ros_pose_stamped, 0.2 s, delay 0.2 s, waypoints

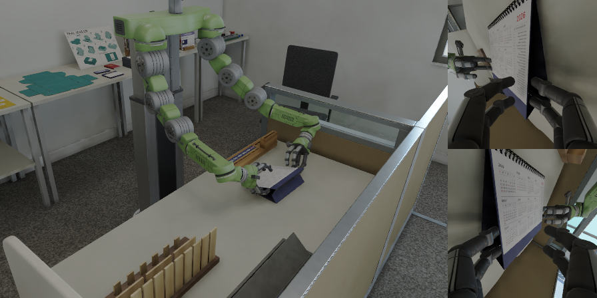R 629 -84 80, 22 86 -47, -27 51 82, 69, tips 18 -43 147, 18 43 147, -18 43 147, -18 -43 146. L 649 126 59, 14 -84 -52, 31 54 -78, 24, tips 18 20 146, 18 -20 146, -18 -20 146, -18 20 147. Base. Camera 1270 -1231 939, -53 70 -48, 78 62 4
right_pose: {position: {x: 0.6289, y: -0.0836, z: 0.0800}, orientation: {x: -0.062, y: 0.855, z: 0.489, w: 0.164}}
right_gripper: {position: 0.0695}
right_thumb: {thumb_x: 0.0184, thumb_y: -0.0428, thumb_z: 0.1466}
right_index: {index_x: 0.0184, index_y: 0.0427, index_z: 0.1465}
right_middle: {middle_x: -0.0184, middle_y: 0.0426, middle_z: 0.1466}
right_ring: {ring_x: -0.0184, ring_y: -0.0428, ring_z: 0.1463}
left_pose: {position: {x: 0.6489, y: 0.1262, z: 0.0593}, orientation: {x: 0.105, y: 0.866, z: -0.469, w: 0.137}}
left_gripper: {position: 0.0245}
left_thumb: {thumb_x: 0.0185, thumb_y: 0.0205, thumb_z: 0.1463}
left_index: {index_x: 0.0184, index_y: -0.0200, index_z: 0.1463}
left_middle: {middle_x: -0.0184, middle_y: -0.0199, middle_z: 0.1462}
left_ring: {ring_x: -0.0184, ring_y: 0.0203, ring_z: 0.1466}
base: {forward: 0.0000, left: 0.0000, turn_left: 0.000}

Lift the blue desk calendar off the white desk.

right_pose: {position: {x: 0.6291, y: -0.0831, z: 0.0799}, orientation: {x: -0.062, y: 0.855, z: 0.489, w: 0.164}}
right_thumb: {thumb_x: 0.0184, thumb_y: -0.0422, thumb_z: 0.1467}
right_index: {index_x: 0.0184, index_y: 0.0428, index_z: 0.1468}
right_middle: {middle_x: -0.0184, middle_y: 0.0427, middle_z: 0.1469}
right_ring: {ring_x: -0.0184, ring_y: -0.0419, ring_z: 0.1463}
left_pose: {position: {x: 0.6486, y: 0.1233, z: 0.0553}, orientation: {x: 0.025, y: 0.850, z: -0.495, w: 0.177}}
left_gripper: {position: 0.0237}
left_thumb: {thumb_x: 0.0184, thumb_y: 0.0203, thumb_z: 0.1463}
left_index: {index_x: 0.0184, index_y: -0.0203, index_z: 0.1464}
left_middle: {middle_x: -0.0184, middle_y: -0.0202, middle_z: 0.1462}
left_ring: {ring_x: -0.0184, ring_y: 0.0196, ring_z: 0.1464}
base: {forward: 0.0001, left: 0.0004, turn_left: 0.000}
